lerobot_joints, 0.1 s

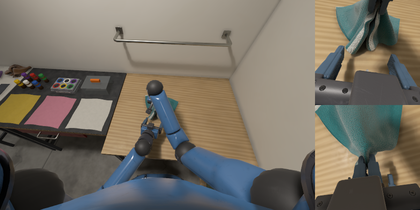R joints -29 25 99 -10 -113 39, 549 -1 770, 22 -6 -97, -25 -97 0, 9. L joints -37 -18 117 -30 -43 34, 471 19 706, 85 -22 -48, -25 -97 0, 91. Torso joints 656. Base. Head 0 55. Camera 115 -2 1411, 57 0 -82, 0 -100 0
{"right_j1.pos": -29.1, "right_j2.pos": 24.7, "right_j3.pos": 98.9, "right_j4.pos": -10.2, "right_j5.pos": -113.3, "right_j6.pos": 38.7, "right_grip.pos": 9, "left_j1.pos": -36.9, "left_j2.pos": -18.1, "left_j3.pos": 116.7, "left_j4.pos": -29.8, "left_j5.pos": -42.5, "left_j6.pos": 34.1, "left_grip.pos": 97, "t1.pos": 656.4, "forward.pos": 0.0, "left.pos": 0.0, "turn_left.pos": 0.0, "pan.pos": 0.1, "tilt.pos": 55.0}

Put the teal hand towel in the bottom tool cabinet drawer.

{"right_j1.pos": -29.4, "right_j2.pos": 24.4, "right_j3.pos": 99.6, "right_j4.pos": -10.5, "right_j5.pos": -113.2, "right_j6.pos": 38.9, "right_grip.pos": 5, "left_j1.pos": -37.0, "left_j2.pos": -18.3, "left_j3.pos": 116.9, "left_j4.pos": -30.0, "left_j5.pos": -42.5, "left_j6.pos": 34.3, "left_grip.pos": 97, "t1.pos": 656.5, "forward.pos": -43.2, "left.pos": 11.5, "turn_left.pos": 0.0, "pan.pos": 0.0, "tilt.pos": 54.8}
